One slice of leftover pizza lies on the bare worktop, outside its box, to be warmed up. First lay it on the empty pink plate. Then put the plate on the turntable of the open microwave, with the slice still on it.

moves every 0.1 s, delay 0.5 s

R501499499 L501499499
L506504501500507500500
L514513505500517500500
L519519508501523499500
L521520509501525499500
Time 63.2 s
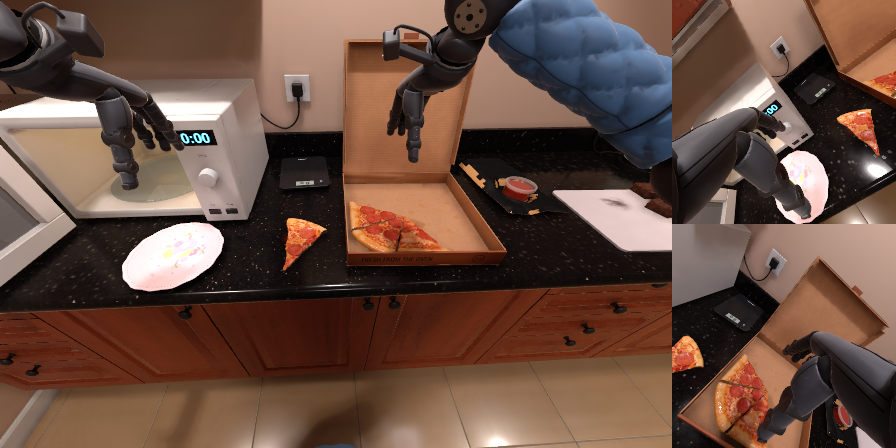C542 R531542356500600500495500600096t517487622i529606624m506607625r482607621e597526298 L431539329500600500505500400096t517513622i529394623m506393625r482393621e372524266

L520519509501525500500
R500498498 L521519509501525500500
L521520509500525499500
L521520509500525499500
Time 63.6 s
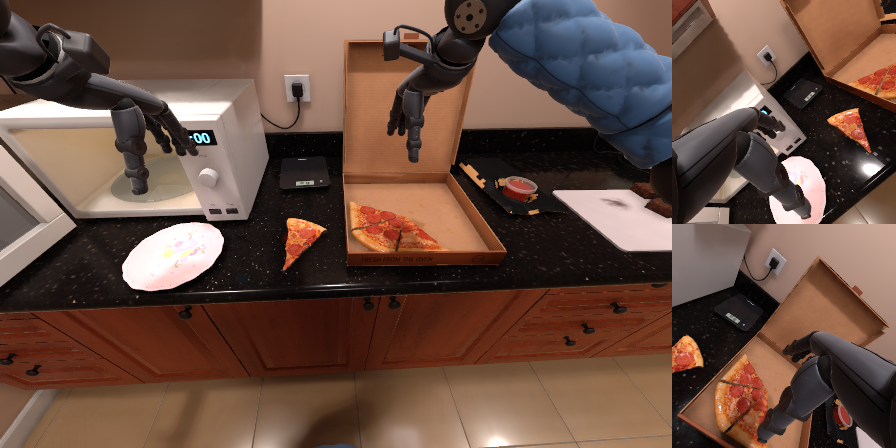C542 R531542356500600500495500600096t517487622i529606624m506607625r482607621e597526298 L436544332501600500484500401096t517513622i529394623m506393625r482393621e372528267

L521521509501524499500e512511514
L522521509501524499500
L522522510501525500500
L522524511501525500500
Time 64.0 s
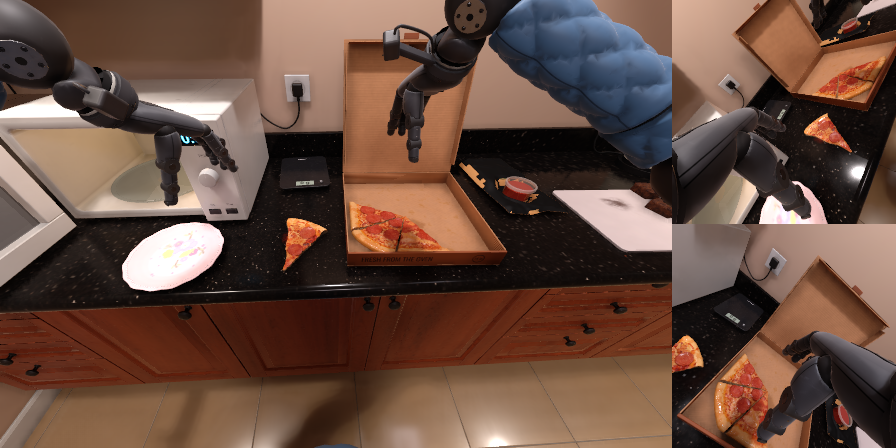C542 R531542355500600500495500600096t517487622i529606624m506607625r482607621e597526298 L445553336501600500448501414096t517513622i529394623m506393625r482393621e374534271

L523525511501525499500
L524526511501525499500
L524527512501525500500
L524527513501525500500
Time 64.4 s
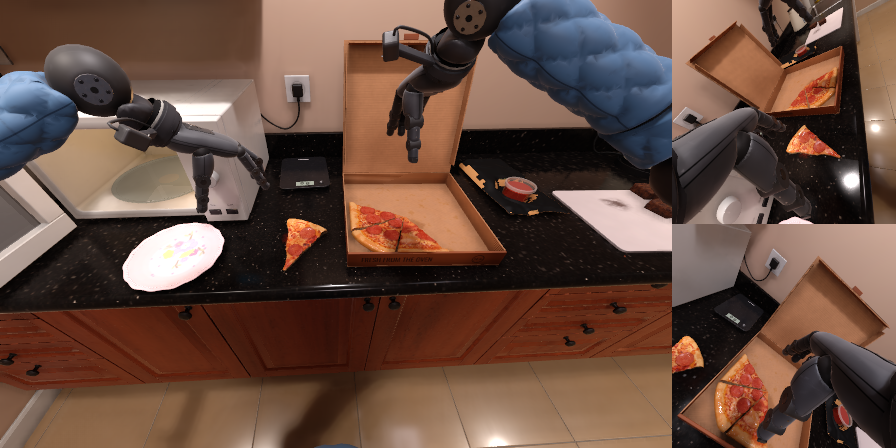C542 R531543356500600500495500600096t517487622i529606624m506607625r482607621e597527298 L455565342502600500418502443096t517513622i529394623m506393625r482393621e380540278

L525528513501525500500
L525530514501525500500
L522531515501523500500
L519531516501519500500
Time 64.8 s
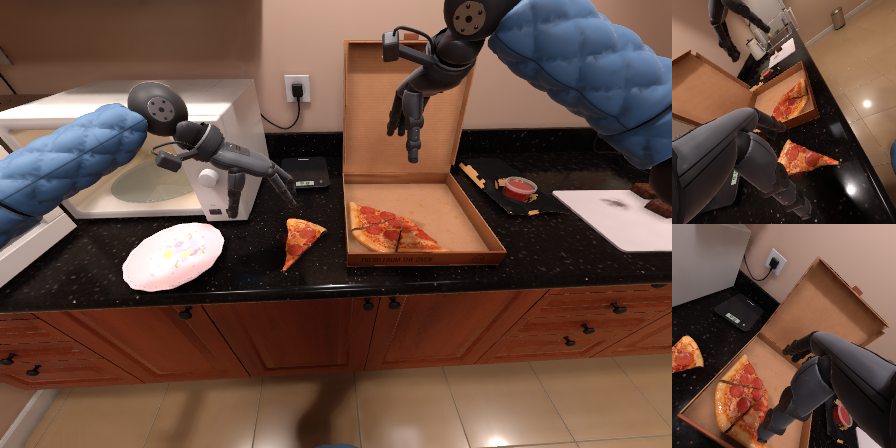C542 R531543356500600500495500600096t517487622i529606624m506607625r482607621e597526298 L466577348503600500402503478096t517513622i529394623m506393625r482393621e392547287

L512529516501513500500
L504525515
L499517510
hold
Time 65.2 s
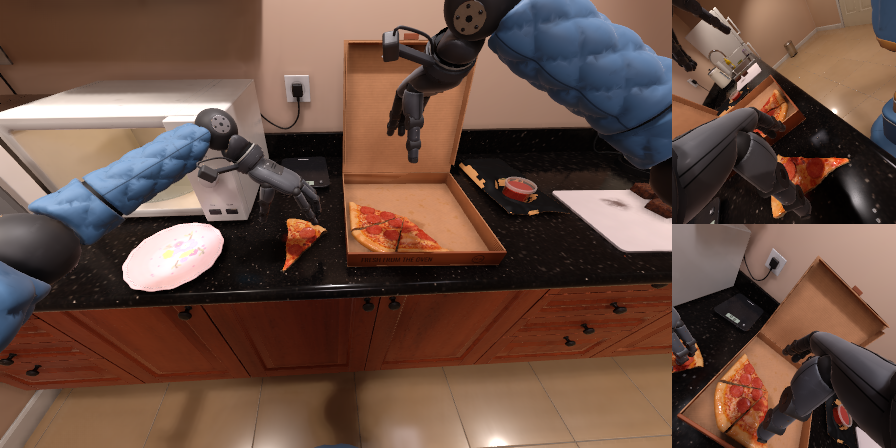C542 R531543355500600500495500600096t517487622i529606624m506607625r482607621e597526298 L475589353503600499401503510096t517513622i529394623m506393625r482393621e411552295

L499499499501500500500
hold
hold
L500500498
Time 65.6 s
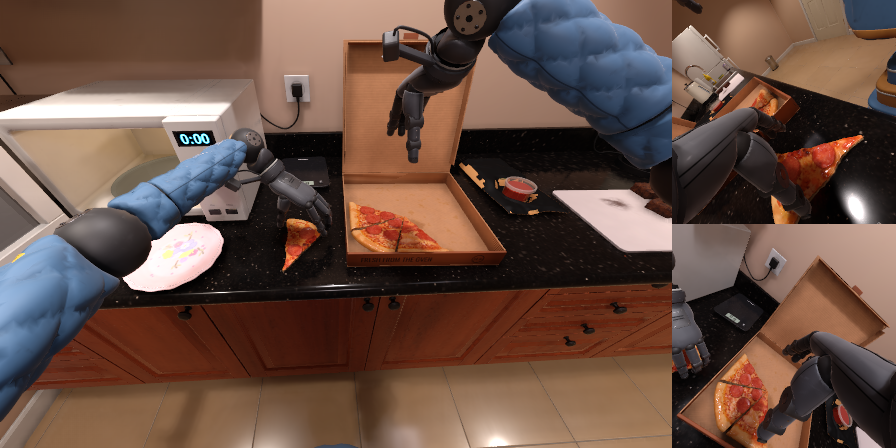C542 R531543355500600500495500600096t517487622i529606624m506607625r482607621e596526298 L478601360503600499402503522096t517513622i529394623m506393625r482393621e427553299

L500502499
L500504500
L500503500
L501503499
L500503498
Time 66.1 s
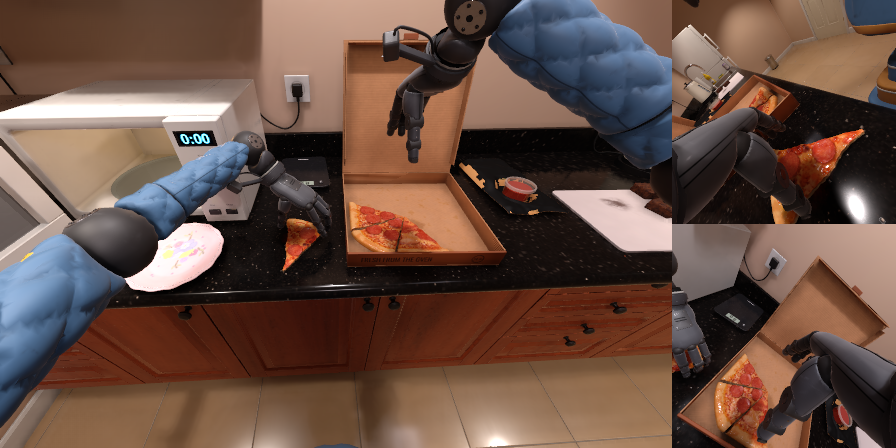C542 R531543355500600500495500600096t517487622i529606624m506607625r482607621e597526298 L478601360503600499403503522096t517513622i529394623m506393625r482393621e428553299

L500504498
L499504498
L499504497
L499504497
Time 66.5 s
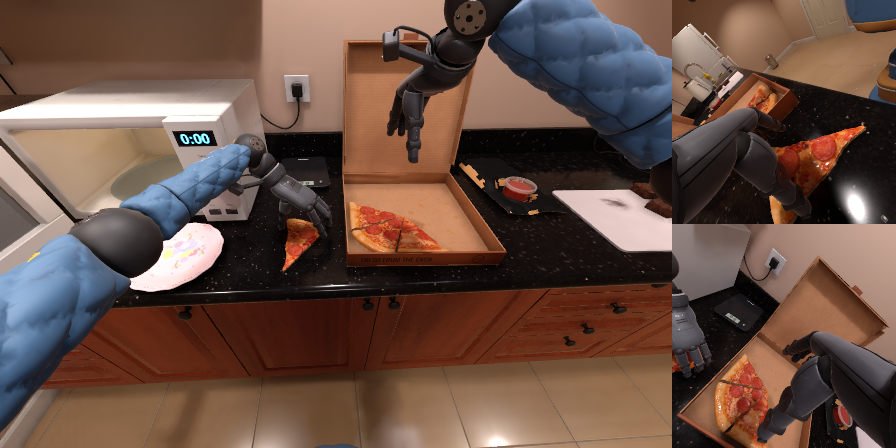C542 R531543355500600500495500600096t517487622i529606624m506607625r482607621e596526298 L478603361503600499402503522096t517513622i529394623m506393625r482393621e430553299

L500504497
L500504497
L500504497
L499504498
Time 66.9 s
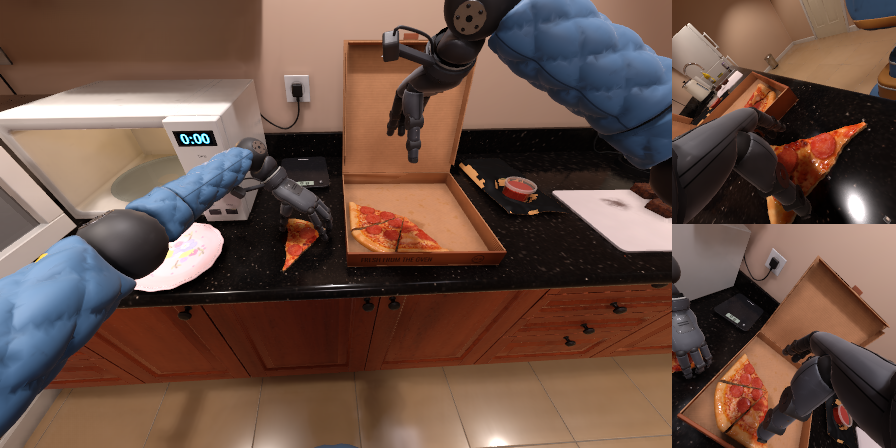C542 R531543355500600500495500600096t517487622i529606624m506607625r482607621e596526298 L478605361503600499402503522096t517513622i529394623m506393625r482393621e431554299

L499504498
L499505497
L499498497
hold
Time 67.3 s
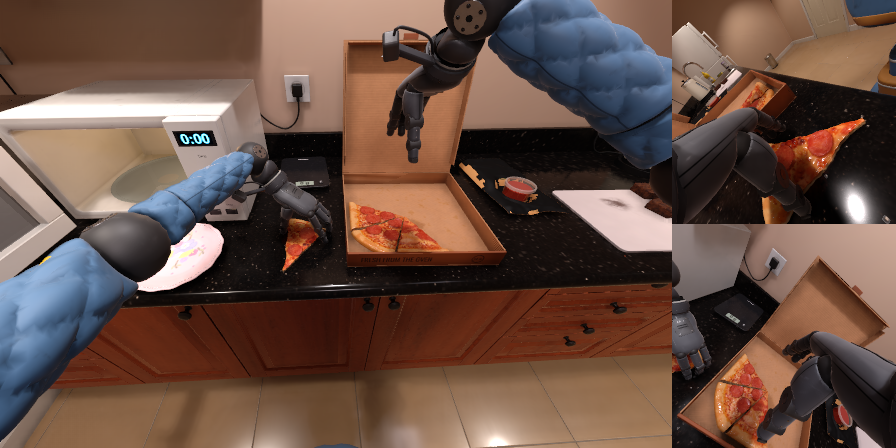C542 R531543355500600500495500600096t517487622i529606624m506607625r482607621e596526298 L478607361503600499402503522096t517513622i529394623m506393625r482393621e431555299

L499499498
hold
hold
hold
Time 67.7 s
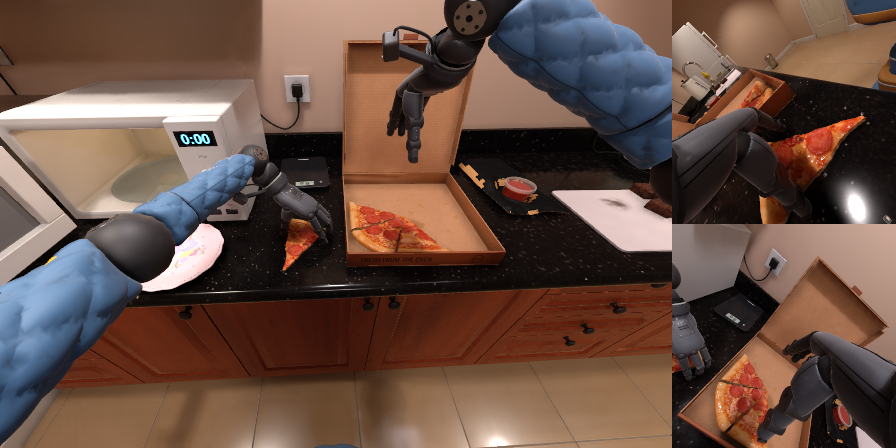C542 R531543356500600500495500600096t517487622i529606624m506607625r482607621e596527298 L478608362503600500402503522096t517514622i529394623m506393624r482393621e432555299

hold
Lt500497501i500502501m500503500r500503500
Lt500495501i500504501m500505500r500505500
Lm500505500r500505500
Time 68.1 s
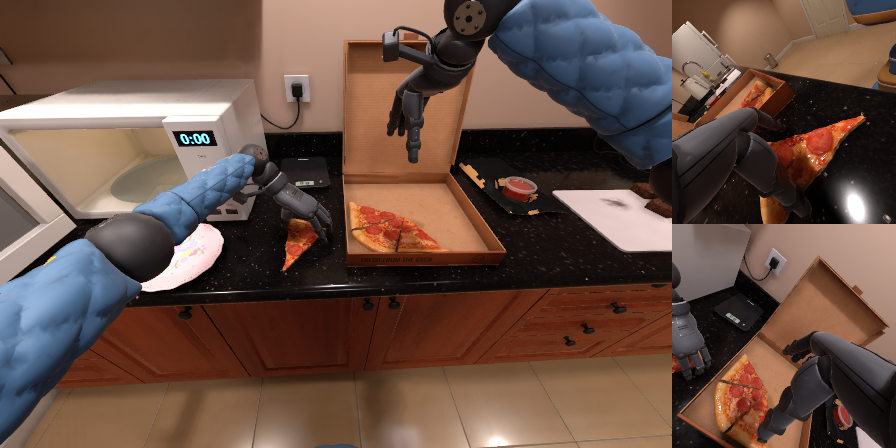C542 R531543355500600500495500600096t517487622i529606624m506607625r482607621e596526298 L478608362503600499402503522096t517513622i529394623m506393624r482393621e432555299

Li499506500m500505500r500505500
Lt500492501i499506500m500505500r500505500
Lt500490501i499505500m500506500r500505500
Li499506500m500506500r501506500
L500499496t499496501i499506500m500506500r500502501
Li499505500m500506500
